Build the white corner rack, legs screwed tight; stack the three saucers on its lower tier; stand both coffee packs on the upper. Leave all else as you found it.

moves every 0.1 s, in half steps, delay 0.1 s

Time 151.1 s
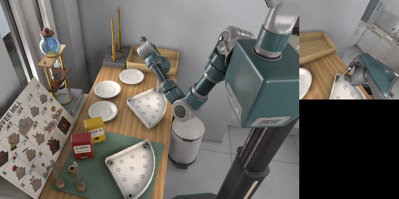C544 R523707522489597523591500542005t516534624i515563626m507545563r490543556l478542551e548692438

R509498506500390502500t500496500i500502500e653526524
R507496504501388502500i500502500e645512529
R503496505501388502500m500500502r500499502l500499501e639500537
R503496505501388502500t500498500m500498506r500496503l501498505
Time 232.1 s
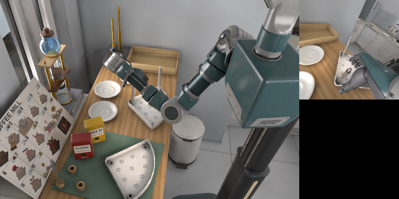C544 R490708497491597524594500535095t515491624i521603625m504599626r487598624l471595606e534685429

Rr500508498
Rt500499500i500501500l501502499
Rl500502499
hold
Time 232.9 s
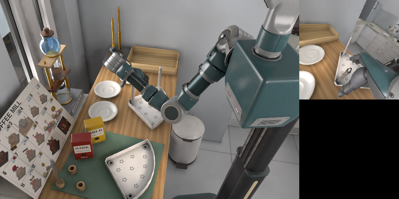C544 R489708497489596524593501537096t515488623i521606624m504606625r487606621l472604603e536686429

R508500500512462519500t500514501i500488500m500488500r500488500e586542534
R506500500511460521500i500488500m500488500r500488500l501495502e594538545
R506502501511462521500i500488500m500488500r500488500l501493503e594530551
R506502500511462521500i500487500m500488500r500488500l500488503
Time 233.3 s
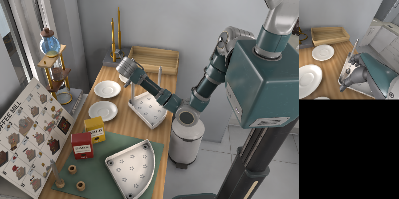C544 R490708497470592527580509560075t515502626i521591625m504592625r487592621l472596607e553694435

R506502500511462521500t500501498i500488500m500488500r500488500l500485502e588518520
R506500500513460522500t500506499i500488500m500488500r500488500l500487500e591512525
R507500504513462522500t500510500i500490500m500488500r500489500l500490499e600504554
R507502506513462522500t500511500i500495500m500495500r500495500l500496500e606494579
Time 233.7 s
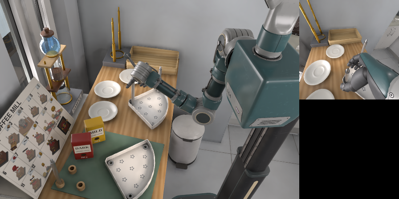C544 R490708497451584523559513580055t515506625i521576625m504577625r487577621l473580609e571698441

R507502506513462522500t500511500i500497500m500496500r500496500l500494500e608482596
R505502503512460519500t500511500e603472590
R506500501512460519500t500502500i500497500m500498500l500497500
R504500501511460521500t500506499i500495499m500497499
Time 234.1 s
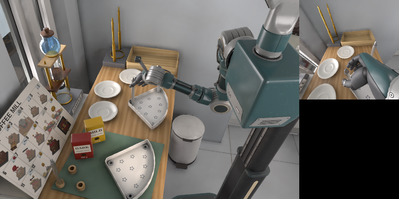C544 R490709498433573512530512595034t515521625i521570625m504569625r487570621l472572609e596694461

R504502501511462521500t500504500i500499500m499500500
R503502503513462522500t500507499i500499500m500499500
R503502505513462522500t500501500i500503500m500501500
R503502505512462519500t499500500i500502500m500501500
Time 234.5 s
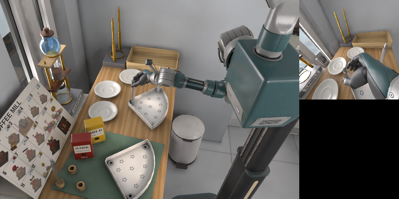C544 R490709497423563499505508600028t516525624i521567625m504568625r487569621l472572609e608689465

R503500505510466517500
R502500500507480512500
hold
hold
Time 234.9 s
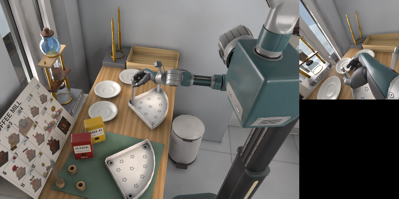C544 R490709498418555485482501598029t515525624i521569625m504569625r487569621l472572609e617682471

hold
hold
R500500500
hold
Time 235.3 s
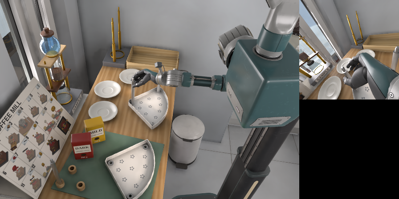C544 R490709497417554485482500598029t515525624i521569625m504569625r487569621l472572609e617682471

R498500500
hold
hold
R500500498
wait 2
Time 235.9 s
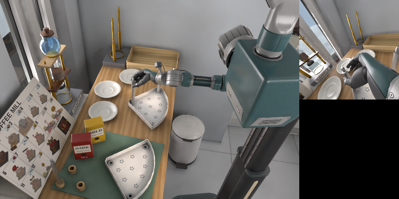C544 R490709498417554485482500598029t515525624i521569625m504569625r487569621l472572609e616683471

Rt500505500i500496500m500496500r500495500l500495500
hold
Rt500505500i500496500m500496500r500495500l500495500
Rt500499500i500496500m500495500r500495500l500495500
Ri500496500r500495500l500495500
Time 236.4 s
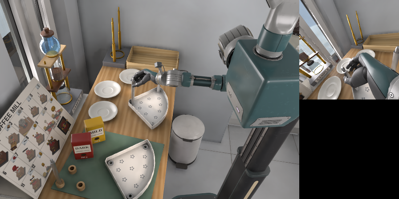C544 R490709498417554485482500598023t515527625i521565625m504565625r487564621l472567609e617683471

Ri500496500m500495500r500495500l500495500
Ri500496500m500495500r500495500l500495500
Ri500496500m500495500r500495500l500495500
Ri500496500m500495500r500495500l500495500
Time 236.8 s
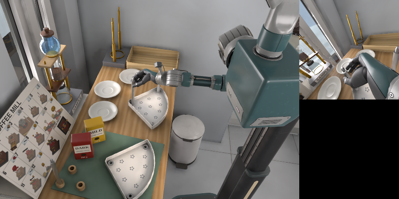C544 R490709498417554485482500598019t515525625i521559625m504558625r487557622l472559609e617683471

Ri500495500m500495500r500495500l501495500
Ri500495500m500495500r500495500l501495500
Ri500495500m500495500
Rt500504500i500496500m500499500l500498500
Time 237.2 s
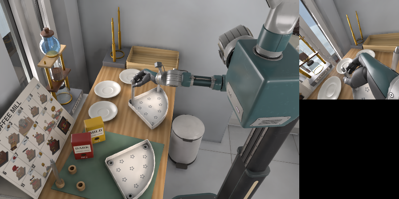C544 R490709498417554485482500598014t515525625i521555625m504553625r487552622l473554609e617683471

Rt502519495i500493497m500497498r500498500l500497500
Rt504534488i499486493m501493496l500498500
Rt505543480i498480489m501489494
Rt505540481i498479489m501489494
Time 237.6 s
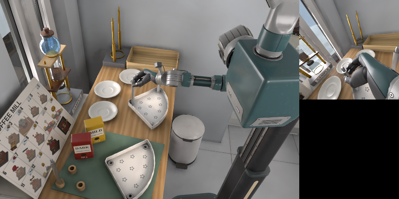C544 R490709498417554485482500598009t515530624i521554625m504553625r487550622l473551609e617683471

Rt505541480i498476488m501486493r500497500l500498500
R500498498500506500500t505540481i497476488
R501500494500520500500
R502502490500536500500e469542426
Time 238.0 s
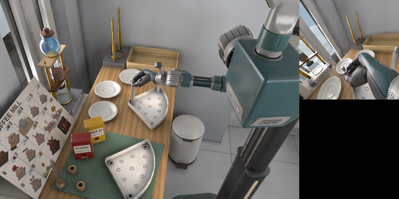C544 R490709498417554487485500599008t514531624i521554626m503553626r487547622l472550609e616683470

R501504488500554498500e451546426
R501506488500564498500e434542442
R503508486500568500500e424536460
R503510486500564500500e424526481
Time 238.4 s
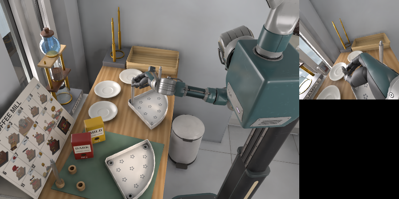C544 R490709497418554519522500597008t515531624i522555626m503554626r487547622l472549609e607692456

R505510489498556500500e428518498
R504510491498548500500t505538481i497474486m502484491e433514495
R504510493499544498500e434516477
R503510495499542498500
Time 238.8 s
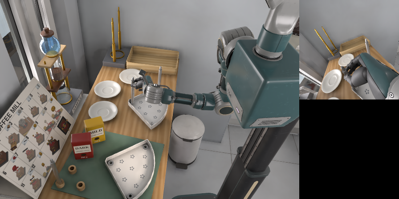C544 R491709497430553547556501583008t515532624i522555626m503553626r487547622l472549609e593696453

R501510494499540498500
R501510496499540498500
R501510496499542498500
R500510498499542498500
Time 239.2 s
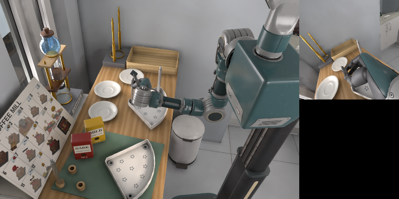C544 R491709496445554564576500565007t515532623i522555626m502553626r487547622l472549609e579698445

R500510498499542498500
R500510500499542498500t505536483i497472485
R500510502499542498500
R501508502498534500500
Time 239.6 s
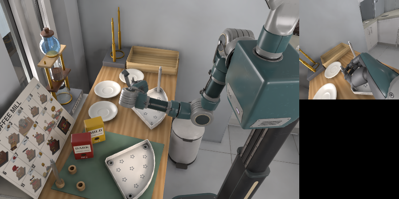C544 R491710496469554578593500537000t515542621i521548623m503545622r487547622l472549609e561697437

Rt505530484i498481491m501495498r500504500l500502500
Rt506527486i498482492
R504498499t505521490i498485493m501497499l500503500
Rt504514494i498488494m502498499
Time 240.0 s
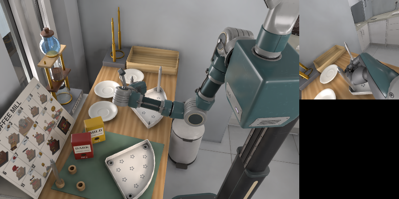C544 R491710497475555580595501530000t514546620i522549625m503546623r487550622l472551609e558696437

Rt504518492i497486493m502497499l500502500
Rt505523488i497483492m501496498
Rt505527485i498479490m501494496
Rt505527483i494479489m501489495r500496500l500496500
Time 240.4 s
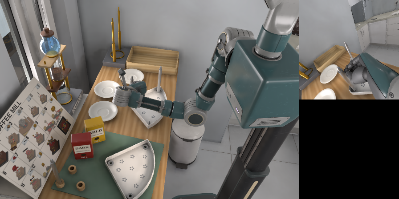C544 R491710497475555580595501530000t515547620i523549625m504547624r487551622l472553609e558696437

Rt505524486i496481491m501490496r500497500l500497500
Rt502509494i498493496m499501499r499507501l498506501
Rt500484502i501514501m499521502r499519501l498516501
Rt500469503i501526501m499530502r499527500l500524500
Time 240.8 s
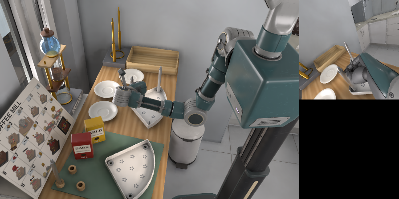C544 R491710497475555580595501530000t514546620i521552625m504550623r486556623l471557610e558696437

Rt500469504i501522502m499524503r500521500
Rt501475503i500517500m501514500r501512499l501511499
Rt500492500i499507499l501507499
Rt500499500i499503499
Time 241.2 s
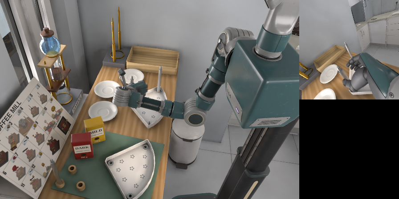C544 R491710497475555580595500530045t514515624i522576626m504575626r487576622l472576609e558696437

hold
hold
Rt501501501i499499500
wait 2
R503496497
R503490495
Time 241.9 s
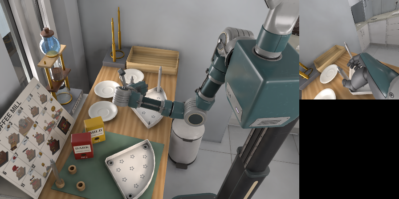C544 R491710497475555580595500530044t515517624i521576626m504576626r487577622l472579609e558696437

R504480493500498500500
R505468489500494500500
R508456485500484500500
R510446484500474500500
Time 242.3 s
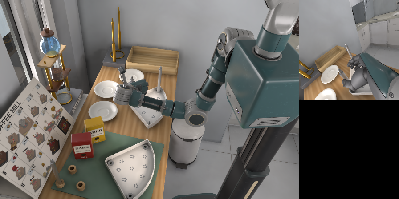C544 R491706495472555579594500533044t515517624i521576626m504576626r487577622l472579609e559696436

R512442485501466502500
R512448485501466502500
R509468490502478500500
hold
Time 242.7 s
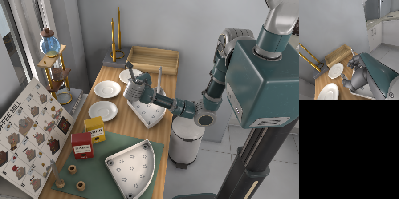C544 R493695492455555571585501553044t515517624i521576626m504576626r487577622l472579609e568698437

hold
hold
hold
hold
